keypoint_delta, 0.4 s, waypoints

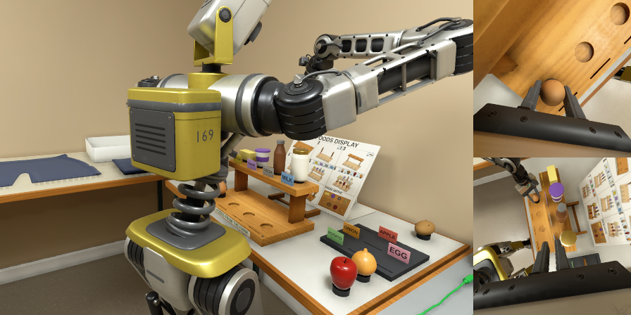R 186 78 894, -25 88 40, 85 0 53, 12. L -50 407 1121, 23 97 -11, -47 1 -89, 42. Base. Camera 462, 1 24 97, 100 -3 0

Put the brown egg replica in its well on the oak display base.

R500500500 L500503501502500504497501493 B500500500
